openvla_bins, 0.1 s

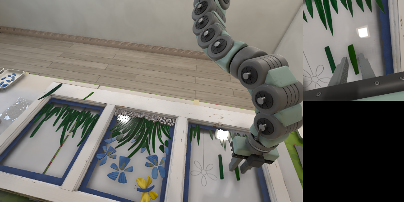R 294 228 591, -3 71 70, 98 15 -11, 27. Base. Camera 598, 3 -71 -70

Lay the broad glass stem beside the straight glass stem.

128 125 126 128 128 128 62 128 128 128
